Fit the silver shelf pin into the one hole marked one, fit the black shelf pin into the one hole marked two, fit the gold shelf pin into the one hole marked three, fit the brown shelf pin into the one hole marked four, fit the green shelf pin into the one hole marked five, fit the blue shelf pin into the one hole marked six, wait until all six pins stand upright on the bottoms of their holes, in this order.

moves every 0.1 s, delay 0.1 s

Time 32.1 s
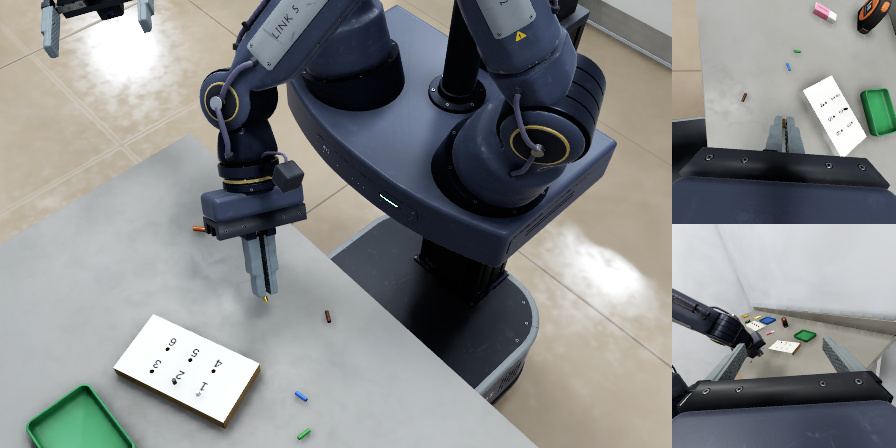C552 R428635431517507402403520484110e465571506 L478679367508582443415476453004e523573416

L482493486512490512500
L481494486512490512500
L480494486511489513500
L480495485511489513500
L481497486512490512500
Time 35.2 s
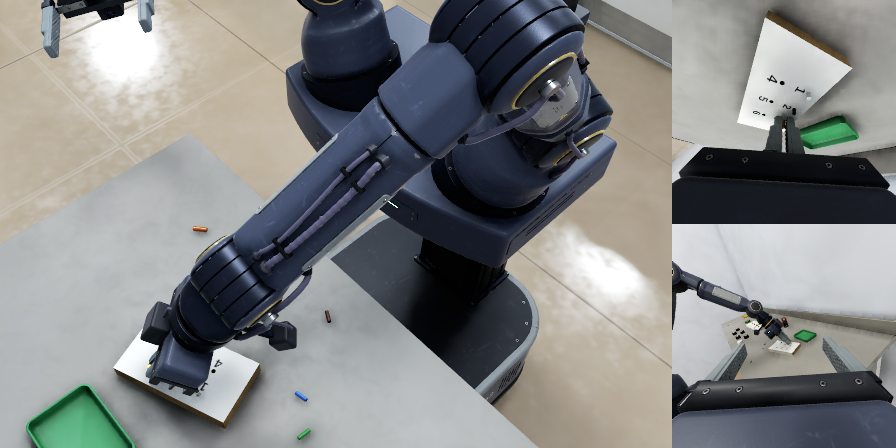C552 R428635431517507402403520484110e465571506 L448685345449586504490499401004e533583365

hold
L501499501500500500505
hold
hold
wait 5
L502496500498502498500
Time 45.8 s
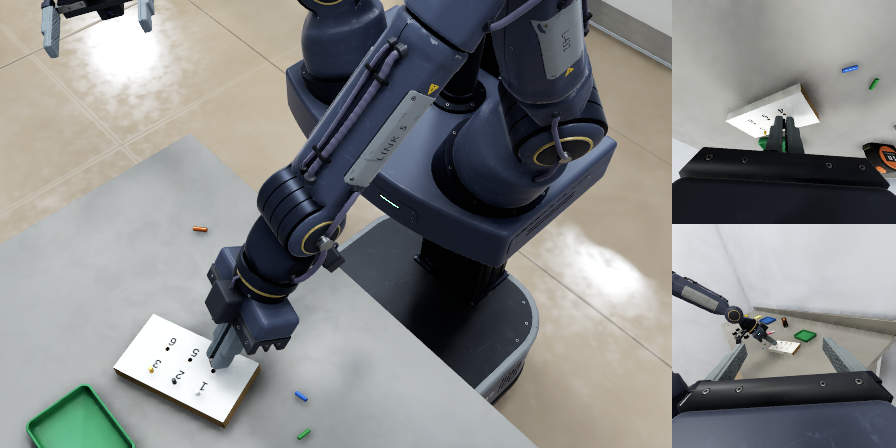C552 R428635431517507402403520484110e465571506 L466682347456587476547500412004e536571385

hold
hold
L501502500
L500505500499500500500
L500506500
L500504500
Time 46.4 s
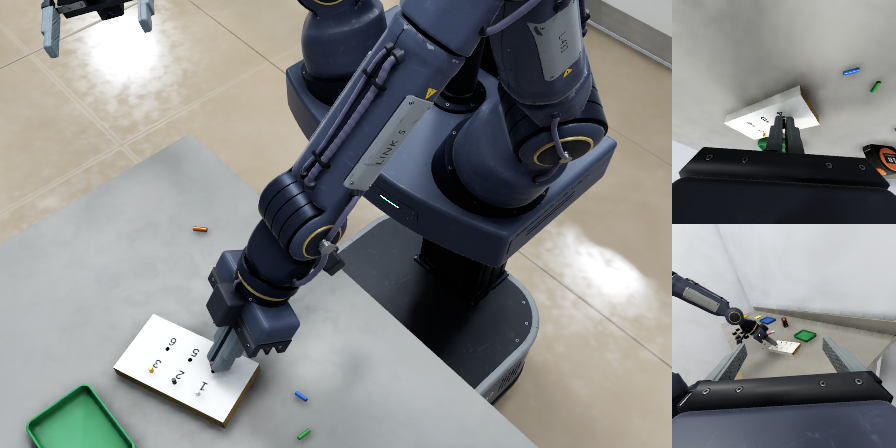C552 R428635430517507402403520484110e465571506 L466684347456586476547499412004e535572385

L501503500
L501503500
hold
hold
hold
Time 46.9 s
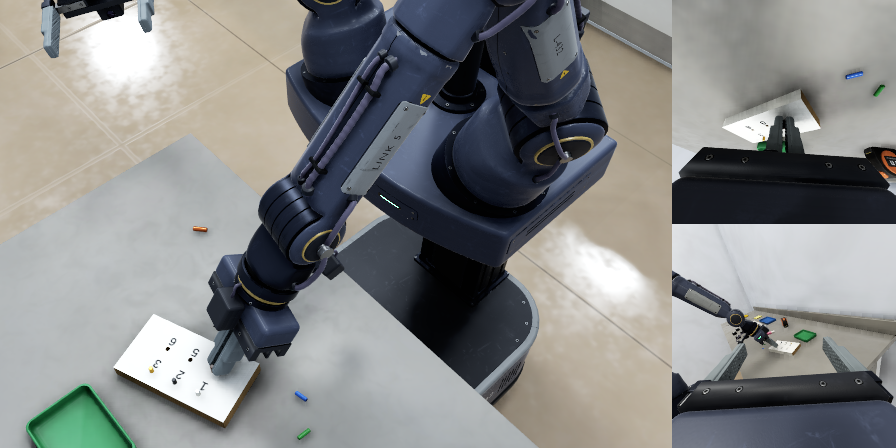C552 R428635431517507402403520484110e465571506 L466685346456586475547499412004e534573384

hold
L501499500500500500514
L501499500500500500506
hold
hold
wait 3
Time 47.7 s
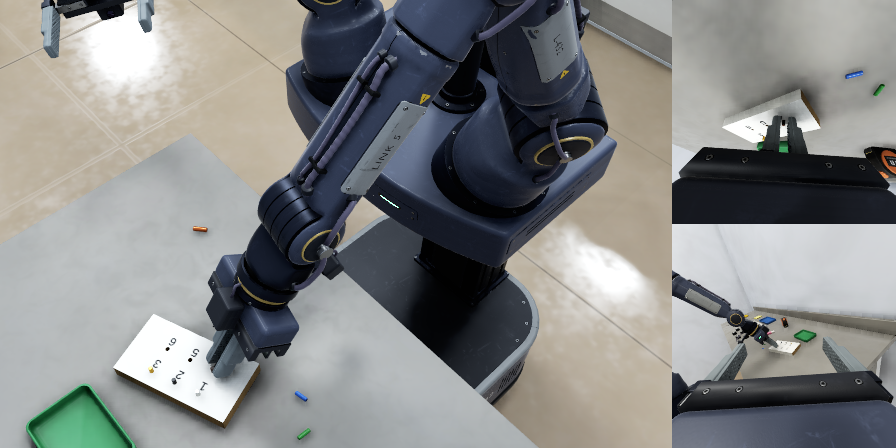C552 R428635431517507402403520484110e465571506 L466685346456586475547499412010e534573384

hold
L502497500498502499500
L502493500496505497504
L502488499492509495500
L502484498490511494500
L504483498488513492500
L505484497488514492503
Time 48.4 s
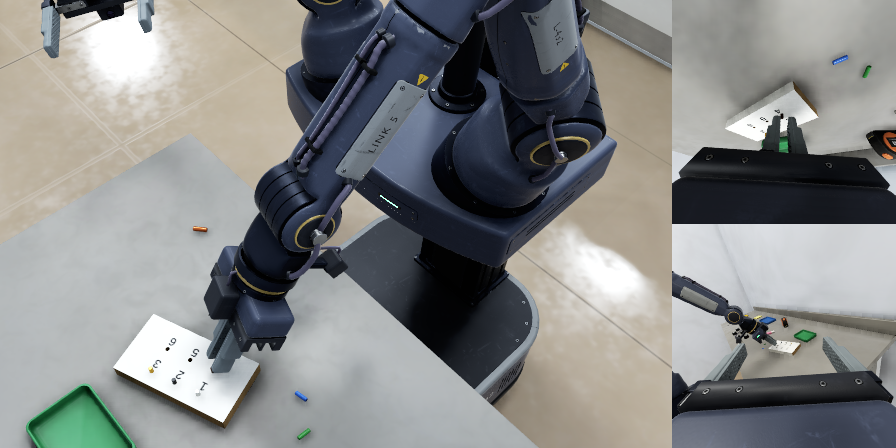C552 R428635431517507402403520484110e465571506 L466681346458586472536487408010e534571389

L505485496488515492500
L506486495489514492500
L507487495488514492500
L507488496488514492500
L508489496488514492500
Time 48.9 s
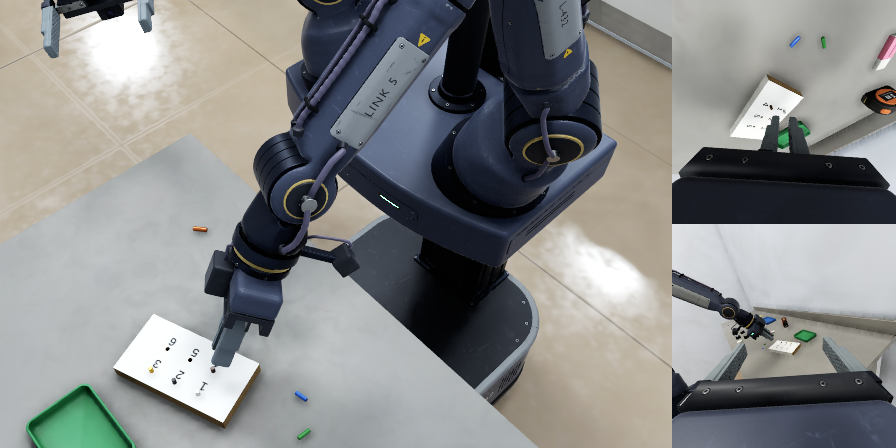C552 R428635430517507402403520484110e465571506 L469673344463585463509464407013e537568396

L508489495488514492503
L508490494488513493500
L508492494489513493500
L509493495489514492500
L509493494488514492500
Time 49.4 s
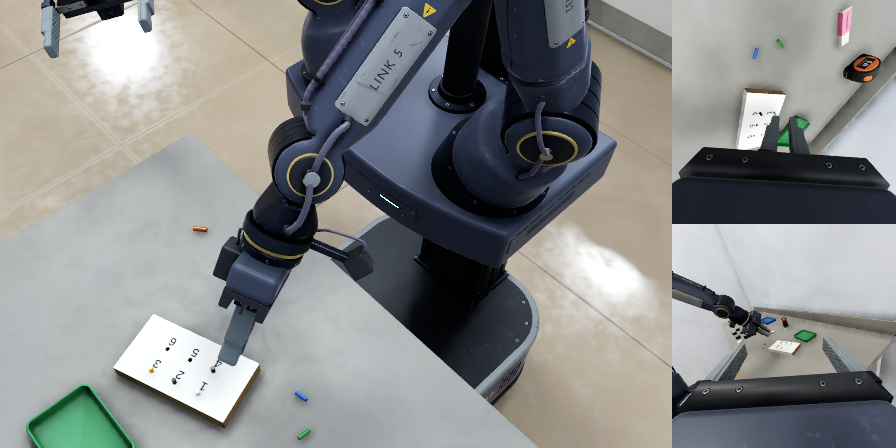C552 R428635431517507402403520484110e465571506 L472668341464582455480446418016e539566401

L510494494488514492500
L510495494488513493500
L510496494488513493500
L510497494488514492503
L510498494489514492500
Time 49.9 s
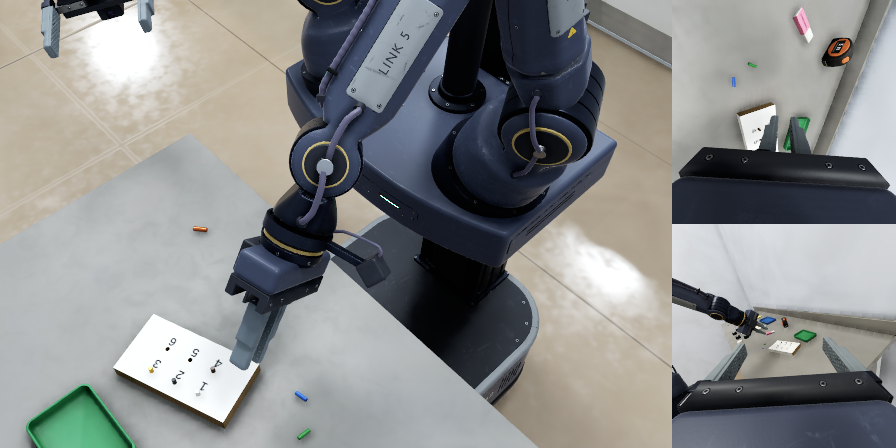C552 R428635431517507402403520484110e465571506 L477666338463576447453435440016e539566407

L510499494488514492500
L510500494488514492500
L510500494488514492500
L510502494488514492500e472515525
L509503494488514493500e468520525
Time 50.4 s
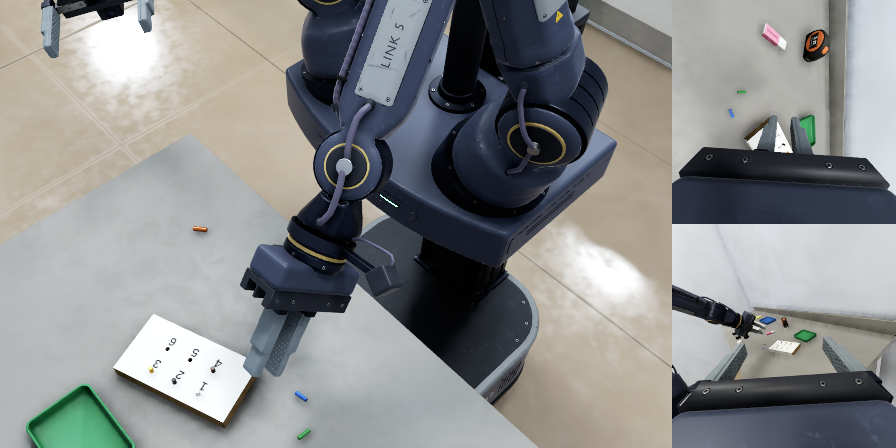C552 R428635431517507402403520484110e465571506 L481666335459570441432434469019e531569418

L510503494488514493500e464524524
L510504494488514492503
L509505495488514492500
L509507495488514492500
L508507495489514493500
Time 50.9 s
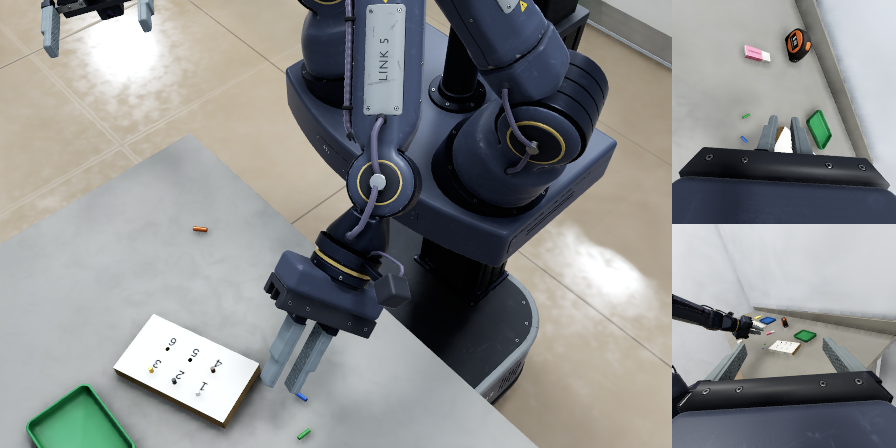C552 R428635431517507402403520484110e465571506 L486668332453563438419442502019e514581429

L509508495488514493500
L508508496488514493500
L507510497488514492500
L506510497489513492500
L507511497488513492500
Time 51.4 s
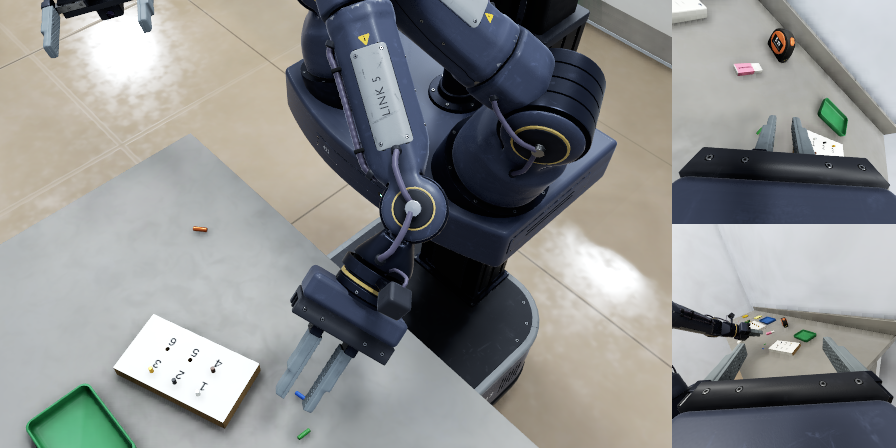C552 R428635431517507402403520484110e465571506 L489672330446557438416457534022e499597428

L506512497488514493500
L505514498488515493500
L504515499489514492500
L504515499489514492500
L503516500488514492500
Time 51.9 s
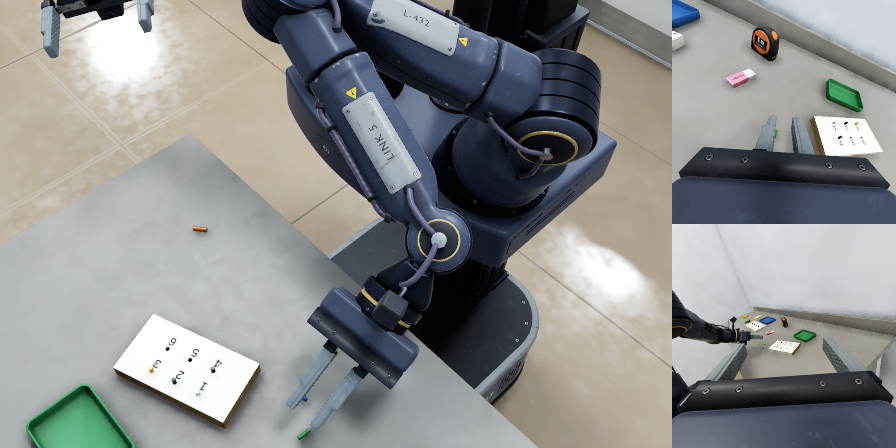C552 R428635431517507402403520484110e465570506 L491679329439552441424479561022e488613420

L502515500489513493500
L501513500491510495500e492530490
L501509500494507497500e494522494
L501504501497504498500
hold
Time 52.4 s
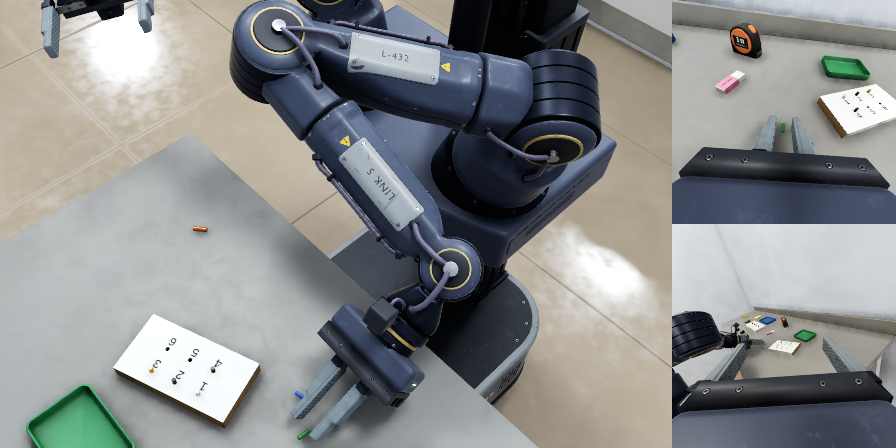C552 R428635431517507402403520484110e465571506 L492686329433550445436499577022e483628415

hold
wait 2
L501501499500500500497
L500503499
L500505499
L500505500500500501497
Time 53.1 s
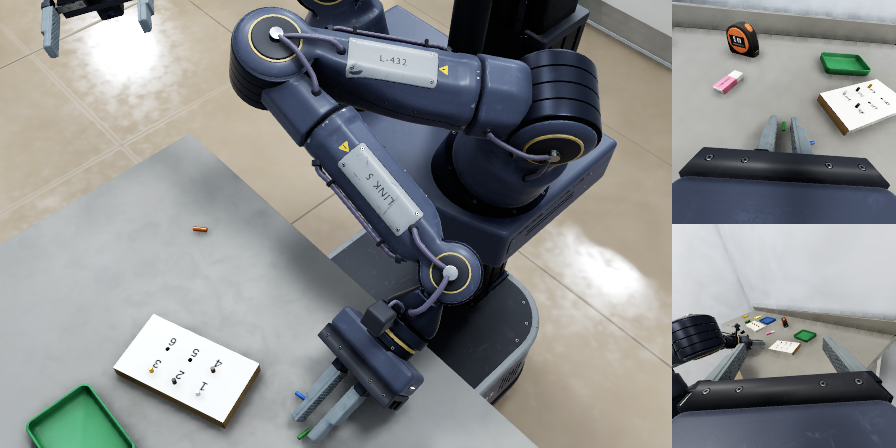C552 R428635431517507402403520484110e465571506 L491688329433550446438500578019e483629414

L501504500
L501503500
hold
hold
L501500500500500500497
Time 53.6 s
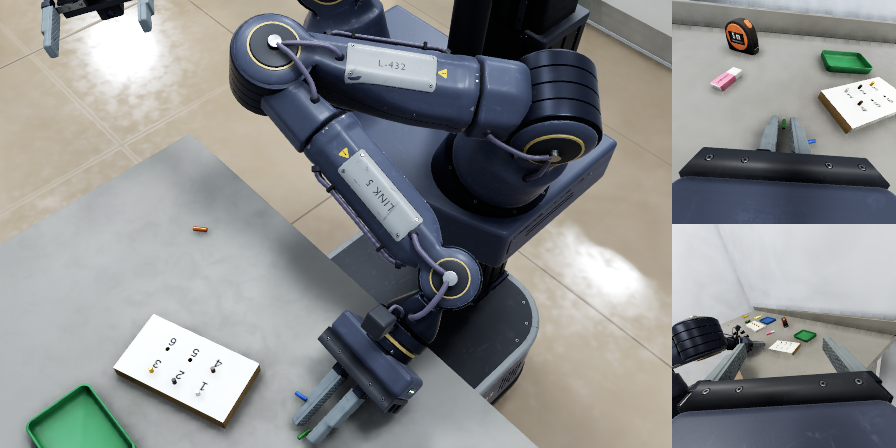C552 R428635431517507402403520484110e465571506 L491689329432550446438500578015e483631414

hold
L501500500501500500497
hold
L501500500500500500497
hold
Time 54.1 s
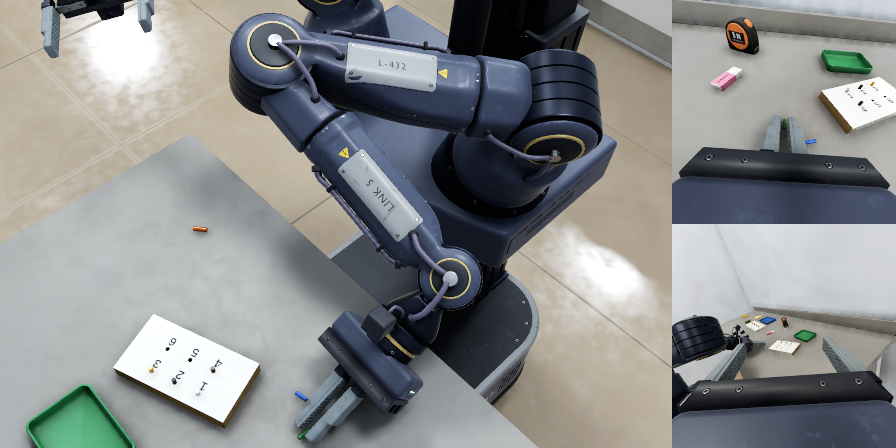C552 R428635431517507402403520484110e465571506 L491689328432550446437500578005e483631413

L500500500500500500497
hold
hold
L501500500500500500507
hold
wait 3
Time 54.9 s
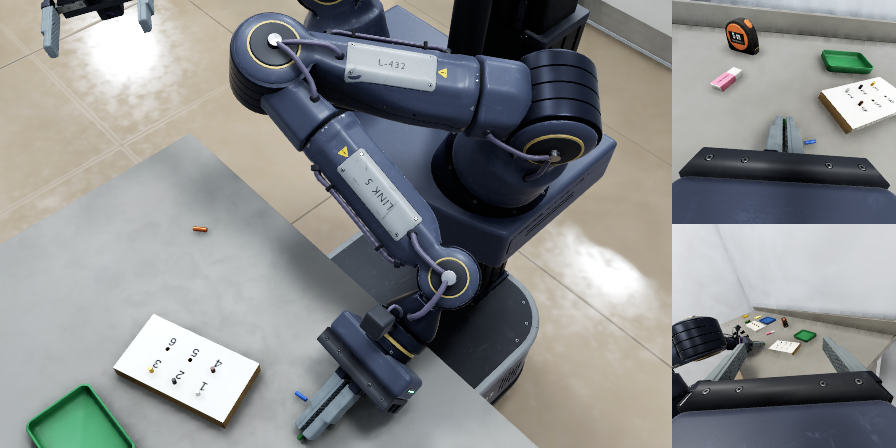C552 R428635431517507402403520484110e465571506 L491689329432550446437500578004e483631414

hold
hold
L501499500502498501490
L501498500505495503500
L500495501508491505500
L500493502510488506500
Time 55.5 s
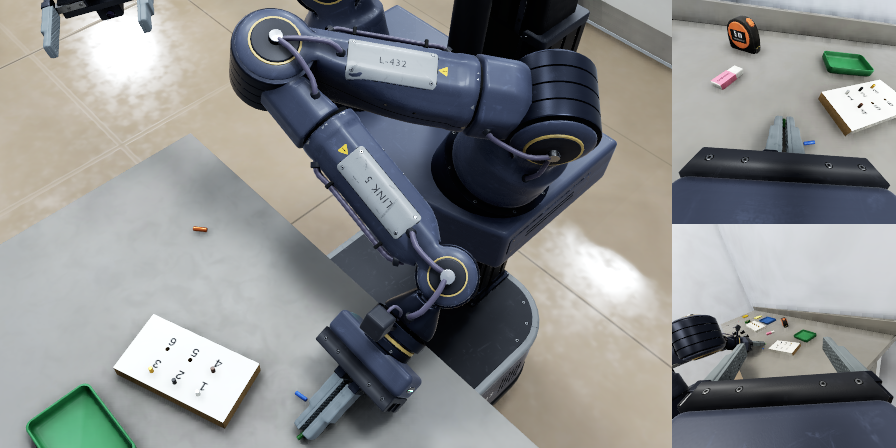C552 R428635431517507402403520484110e465571506 L491689329433550445435497576004e483629414

L499492502511486507500
L498493502512486507500
L497493503512486508500
L496492504512486508500
L495493505512486507500
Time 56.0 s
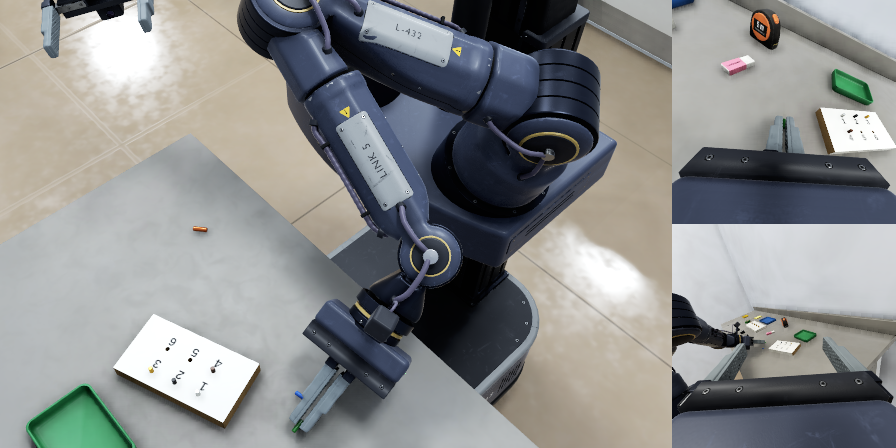C552 R428635431517507402403520484110e465571506 L489686330440554441421474556004e488614420

L494493504512486507500
L493494505512486507500
L493494505512486508500
L493494506511486507500
L493494506511487507500
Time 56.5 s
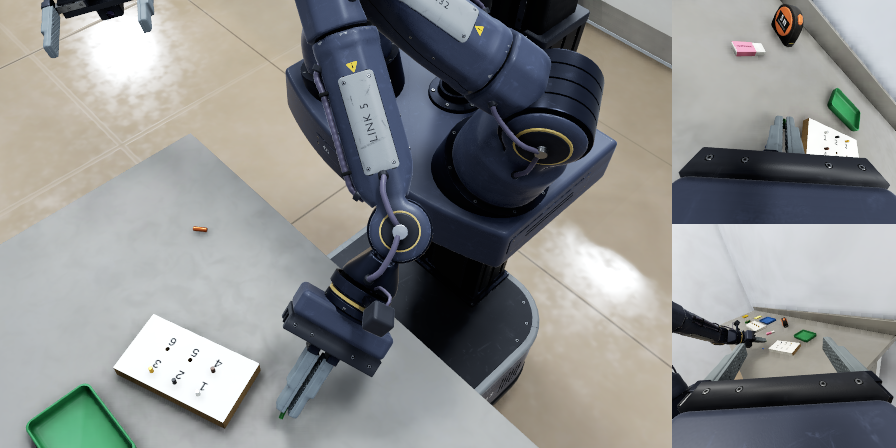C552 R428635431517507402403520484110e465571506 L486682332448560439415454527004e497598425

L492494507512486507500
L491495507512486508500
L491495507512486508500
L491495507512486508500
L490495507512486507500
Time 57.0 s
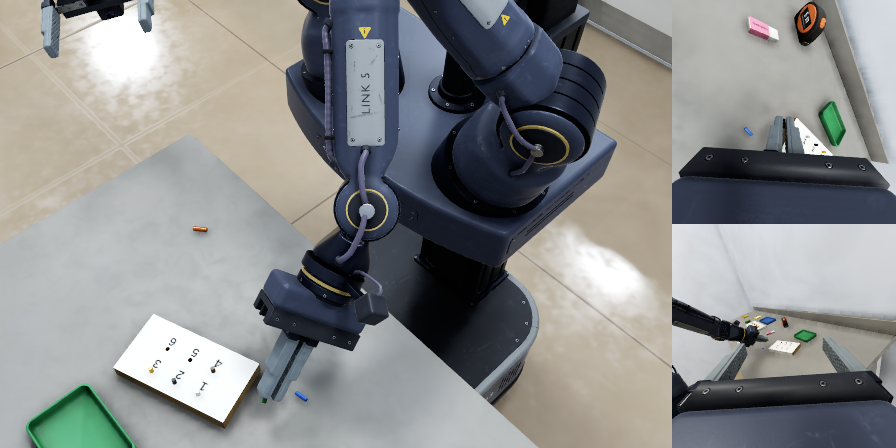C552 R428635431517507402403520484110e465571506 L481680336455566440420440495004e509584425

L490496507512487507500
L490496507512487507500
L490496507512486508500
L490497508512486508500
L491498508512486507500
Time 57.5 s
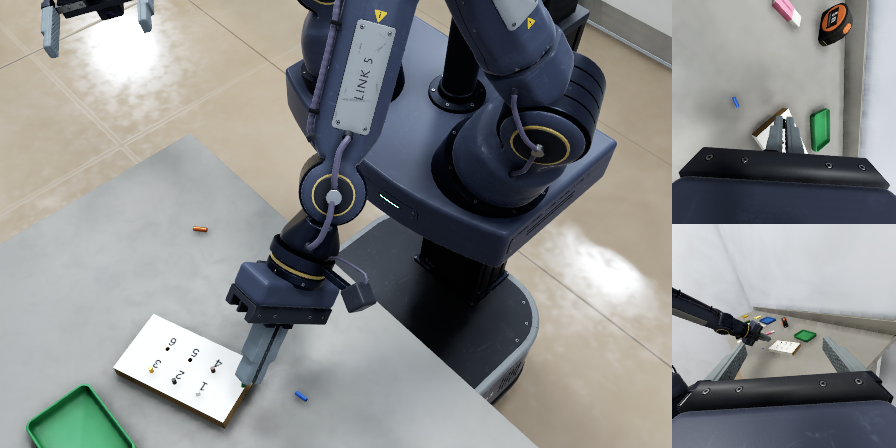C552 R428635431517507402403520484110e465571506 L475678339460573444434435462004e520575417

L491497507512486507500
L490497507512487508500
L490498507512487508500
L491499507512486508500
L491500507512486507500
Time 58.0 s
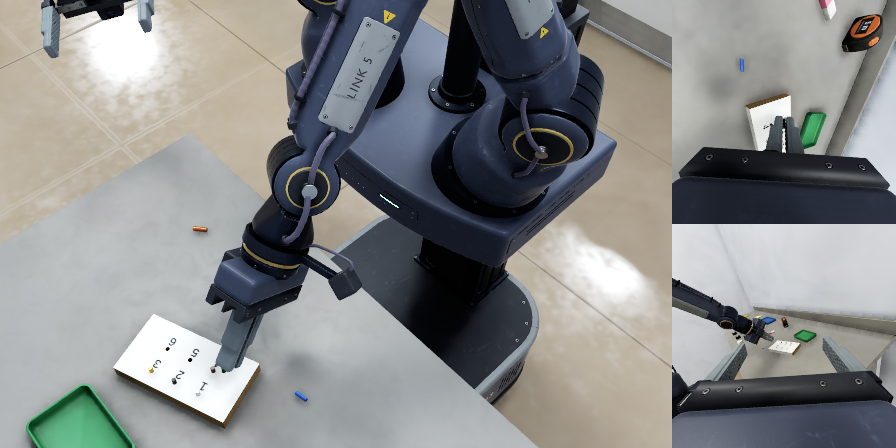C552 R428635431517507402403520484110e465571506 L470677343463579451455439435004e526571409

L491500507512487507500
L492500506512486508500
L493500506512486508500
L493501506512486507500
L493501505512487507500
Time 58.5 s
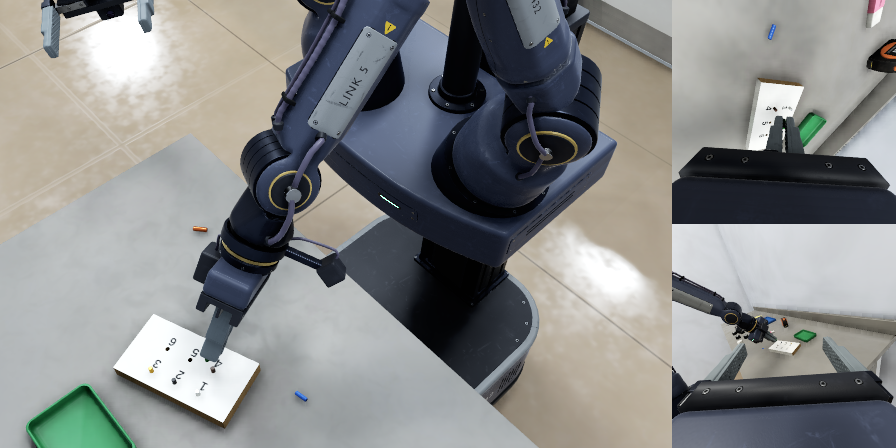C552 R428635431517507402403520484110e465571506 L465677347463584460482451414004e528571403

L494502505512486508500
L494502504512486508500
L495503504511486508500
L496503503511487507500
L497504503512486508500
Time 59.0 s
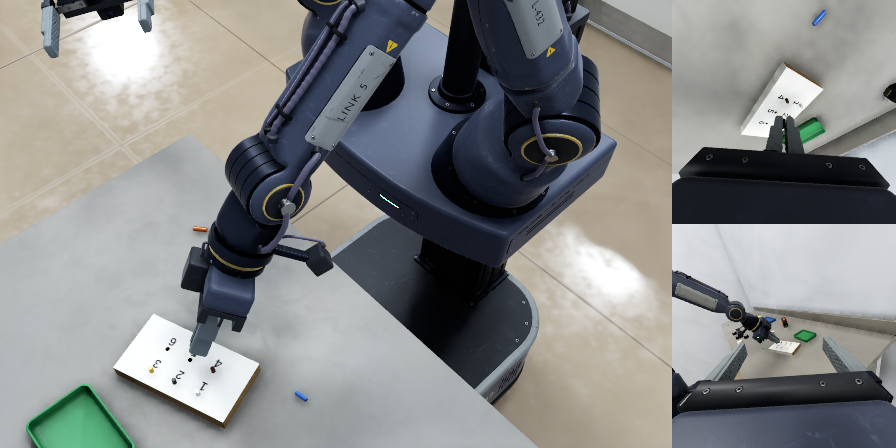C552 R428635431517507402403520484110e465571506 L461678349461587469510470405004e529571398

L498504502512486508500
L499505502512486507500
L499505502511487507500
L500505501509490506500
L501503500506494504500
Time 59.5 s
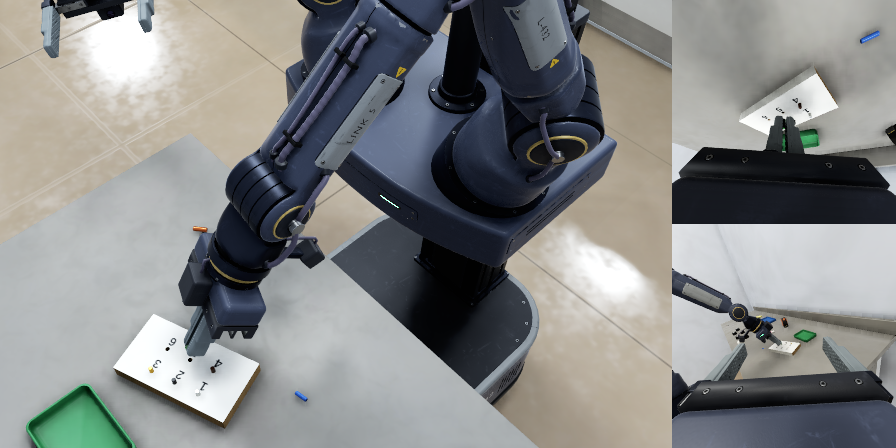C552 R428635431517507402403520484110e465571506 L459681350457587477537493407004e530572391

L501501500503497502500
hold
hold
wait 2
L501502499500499501500
L500504499
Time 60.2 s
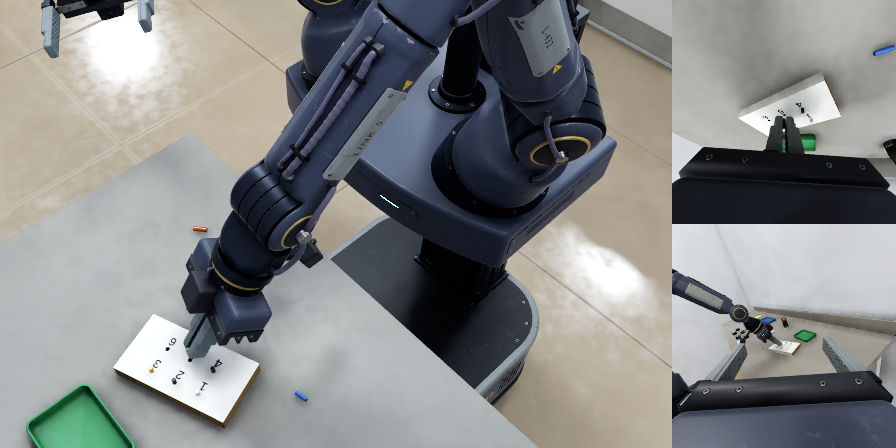C552 R428635431517507402403520484110e465571506 L459682350455587479542500409004e531572388

L501505500501500501500
L501504500
L501504500
L501504500
L501503501
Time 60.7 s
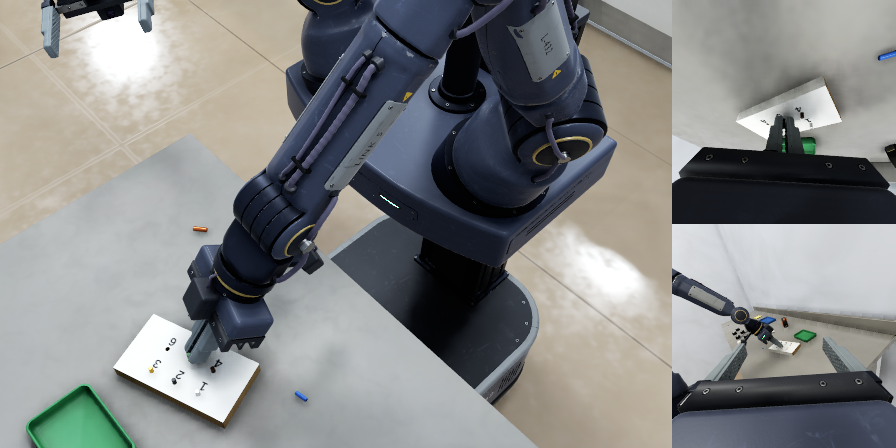C552 R428635431517507402403520484110e465571506 L459685350454586479543501410004e530574386

hold
hold
L501500501499500500500
L501497501499500501500
L501497501499500502500
hold
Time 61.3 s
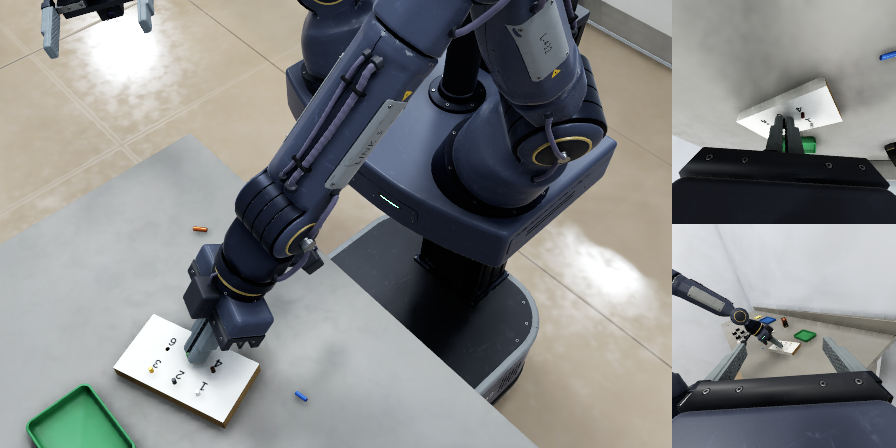C552 R428635430517507402403520484110e465571506 L459684350453585478543500409004e530573386

L502500500
L501502500
L501503500
L501502500
L501501500
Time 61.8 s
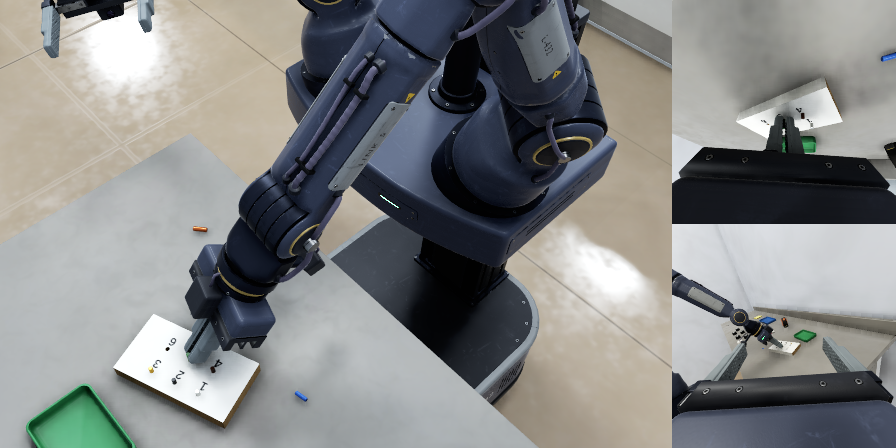C552 R428635431517507402403520484110e465571506 L459685350452585478543501410004e530574385

hold
hold
hold
L501499500500500500514
L501499500500500500506
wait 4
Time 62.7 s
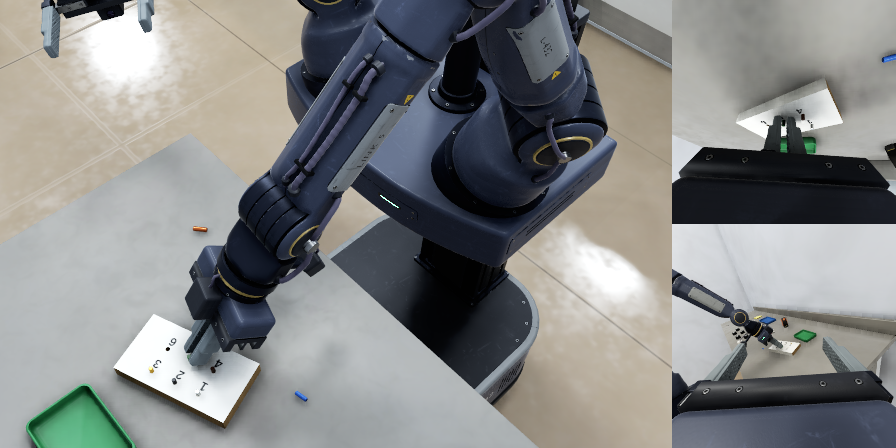C552 R428635431517507402403520484110e465571506 L459685350452585478543501410010e530574385

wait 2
R503500498501497502493 L505492499
R506502494503494504476 L511483497500500500505
R514507482505490506500 L524474492
R523512469506488507473 L536472487500500500507
R530516459506487507500 L546472483
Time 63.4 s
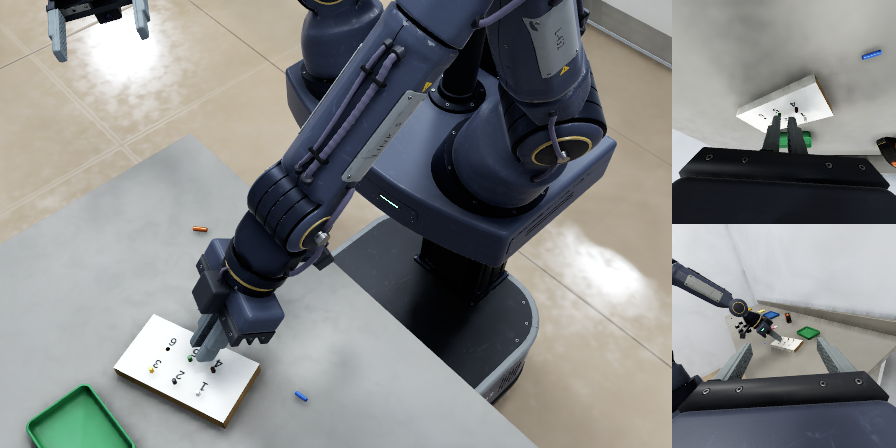C552 R430637427525512404404516477086e463571505 L463679348452585478543500410009e537571386

R532519455506489507490 L550475482500500500508
R532519456505491506500 L549479483
R533520455504491506491 L551480481
R532520456504492505500 L551481482
R532521455504492505492 L552482481500500500504
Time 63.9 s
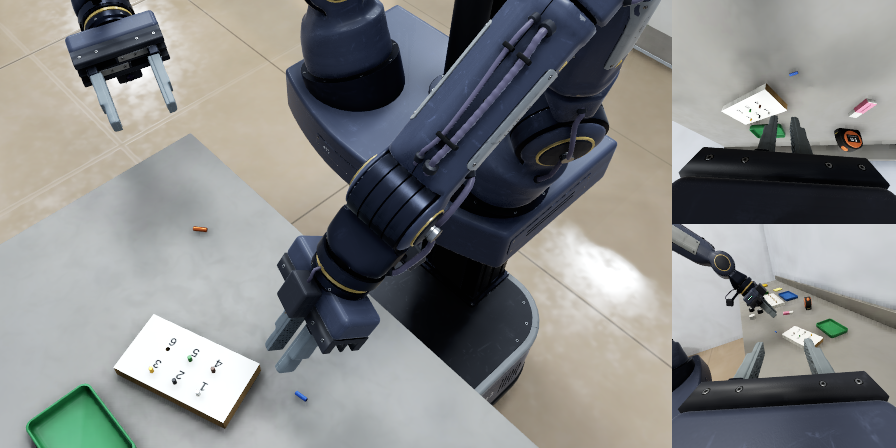C552 R446646405541524412409508460054e455574498 L488667339451585478543501410017e564565386

R532520456504493505500 L551483481
R530521457504493504491 L550485482
R531522456504493504500 L552485482500500499500
R530522457504493505491 L548486482
R530522457503493505500 L538489486
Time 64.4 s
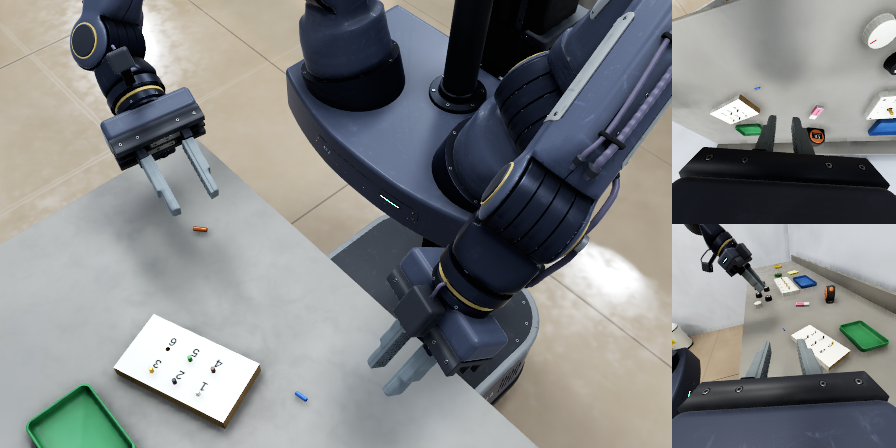C552 R462658381551534421415504447037e444581480 L515658329451585478542501409021e588567391

R530522458503493505494 L526493491
R529523458504493504500 L513497495
R530524458504492505500
R528526459504491505500
R528528460505491506500 L500499502
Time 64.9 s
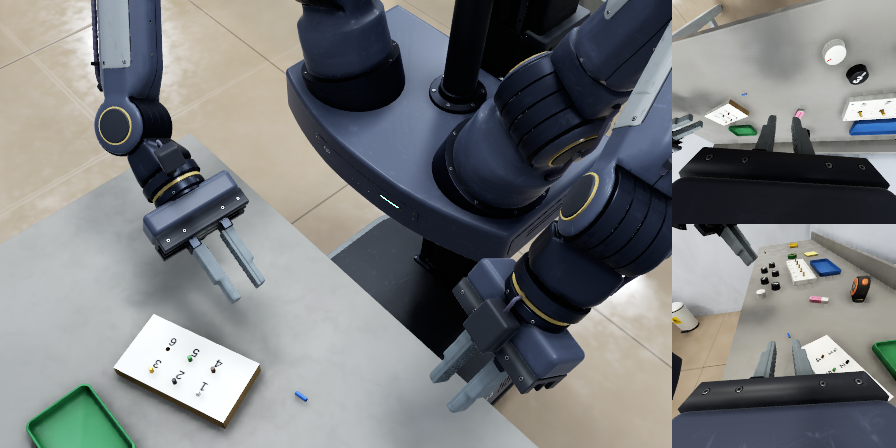C552 R477670359558543431423501436022e442590456 L526655324452585478542500409021e593568394

R527530462506489507500
R524531467506488508500
R515525479505490507500
R507516491504493505500
R502507498
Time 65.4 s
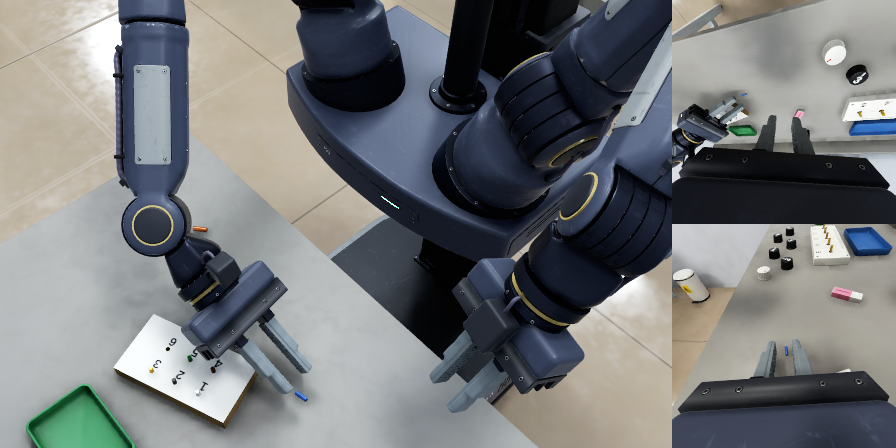C552 R490685340564557448437500422022e453600430 L527655324452585478543500410021e594568395

R500502501
hold
hold
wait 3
R500498502 L499499502
hold
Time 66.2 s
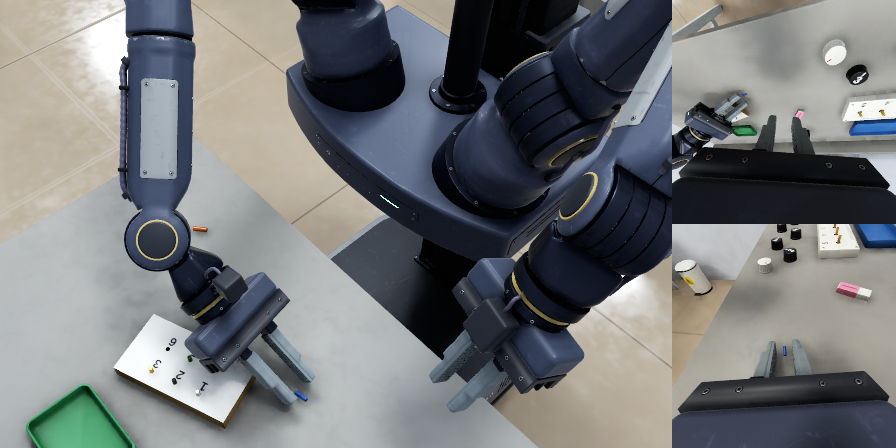C552 R490687340564559451440500420022e455602428 L526655324452585478543500410021e594568395

R500498502
hold
hold
R500501501500499500497
R500503501
R500505501
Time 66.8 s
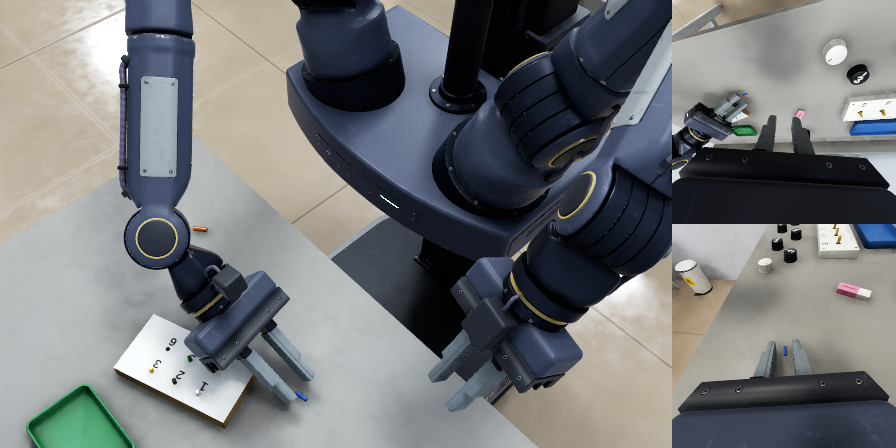C552 R490687340565559451440500420022e455601428 L526655325452585478543500410021e593568395

R500505501
R500504501500501500497
R500503501
hold
hold
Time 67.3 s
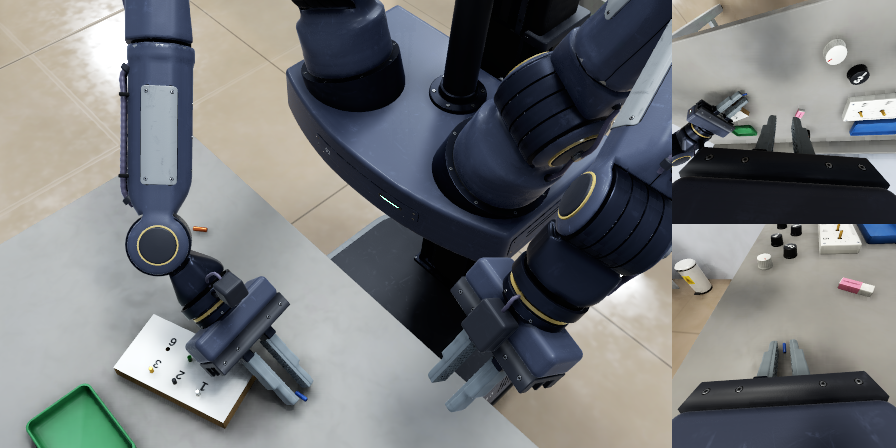C552 R490689340564559451440500420016e454603428 L526655325452585478543500410021e594568395

R500500501499500500497
hold
R500500502500500500497
hold
R500500501500500500497
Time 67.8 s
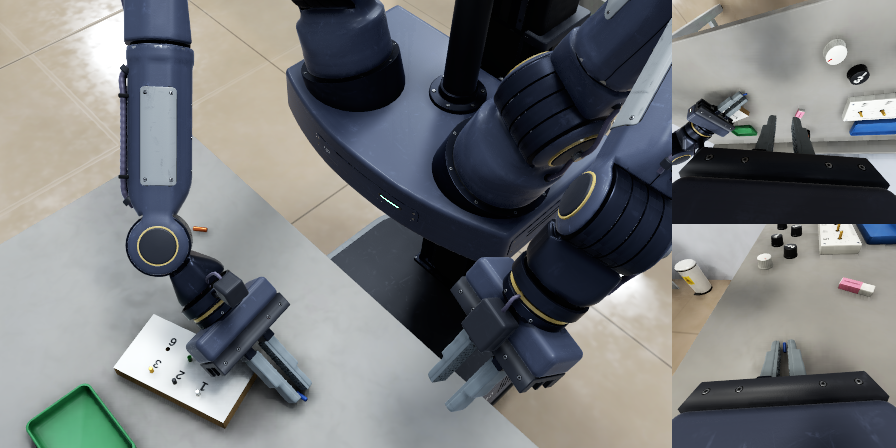C552 R490690340565559451440500420010e454603428 L526655325452585478543500410021e593568395

hold
R500500501500500500497
hold
hold
R500500502500500500507
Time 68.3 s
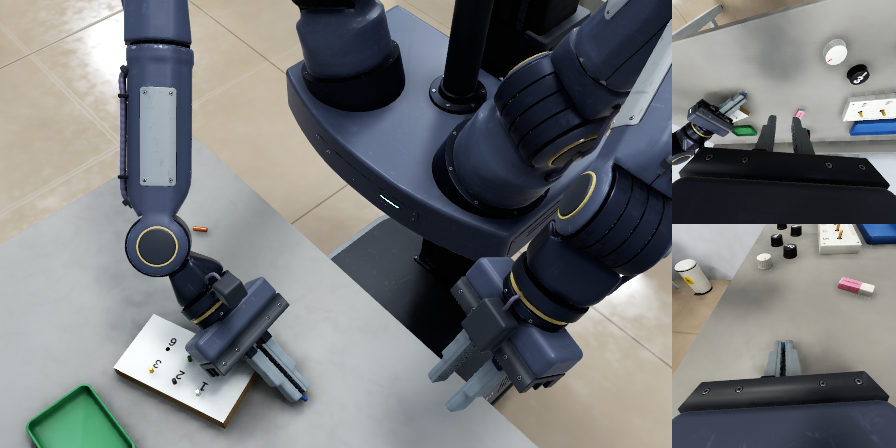C552 R490690340565559451440500420004e454604428 L526655325452585478543500410021e593568395

hold
hold
hold
hold
R500497501500498503490
R499494501500496507500
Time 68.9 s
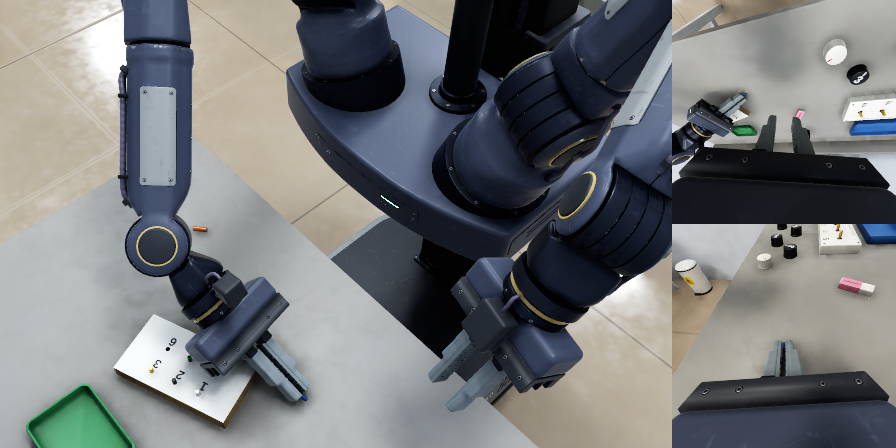C552 R490690340565559451440500420004e454604428 L526655325452585478543500410021e593568395

R498490501501494512500
R496488503501492515500
R494487504501491517500
R490487504501490518500
R487487505502490518500
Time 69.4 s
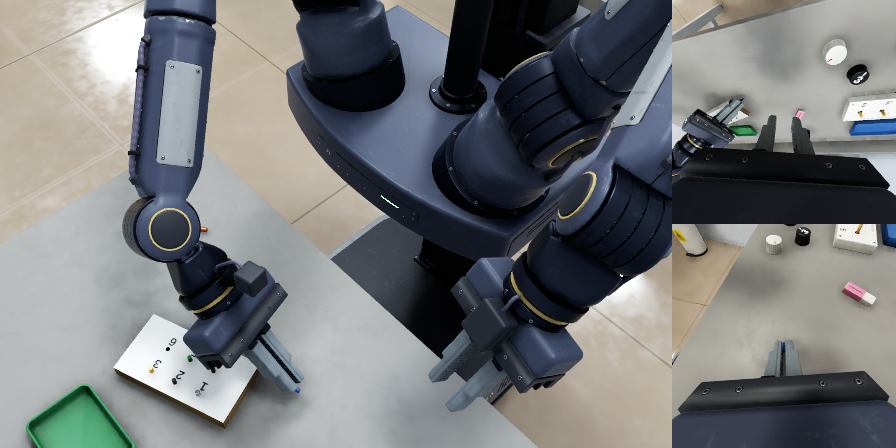C552 R488685341555574460452488413004e463596427 L526655325452585478543500410021e594568395

R485488506502491518500
R484489507501491518500
R483490507501490518500
R481491508501490518500
R479492509501490518500
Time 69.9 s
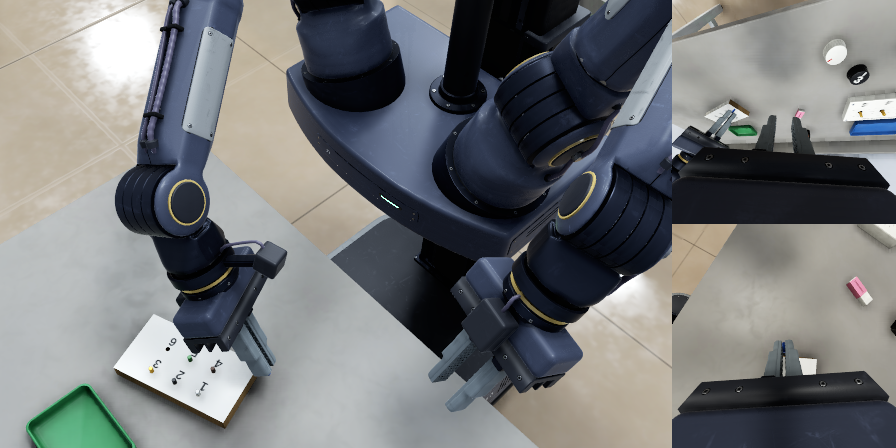C552 R480679343534589470474478406004e474589428 L526655325452585478543500410021e593568395

R479493509501491518500
R478494509501491518500
R478495509502491518500
R478496509502490518500
R480498509501490518500
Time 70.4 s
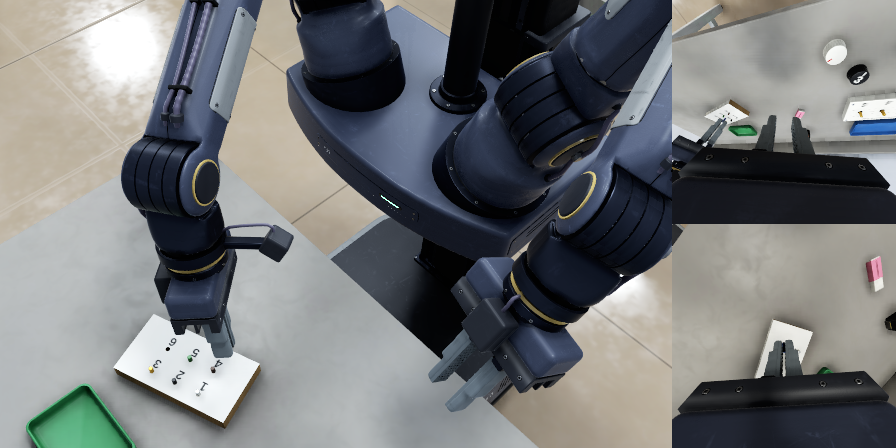C552 R468676347509597476498476403004e482585429 L526655325452585478543500410021e593568395

R480499509501491518500
R481500508501491518500
R481501508501490518500
R483502508501490518500
R485503508501491518500
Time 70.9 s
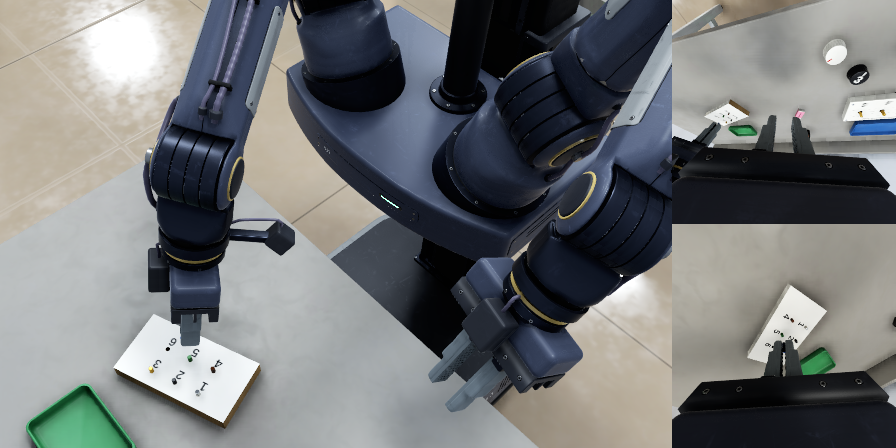C552 R458677351481596477522481404004e490583430 L526655325452585478543500410021e593568395

R488505506501491518500
R489507505501491518500
R492508505501491518500
R495509504501491517500
R498507503501493513500
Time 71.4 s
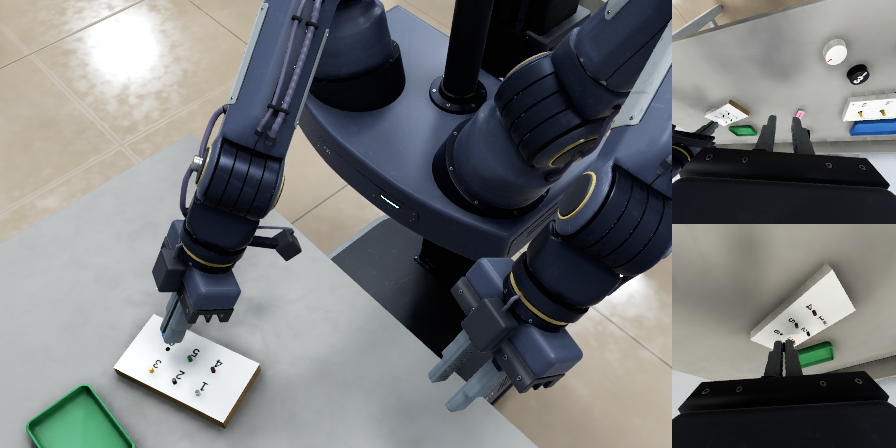C552 R452680353456586474542494409004e502584428 L526655325452585478543500410021e593568395

R499505502501495509500
R499503502
hold
hold
hold
hold
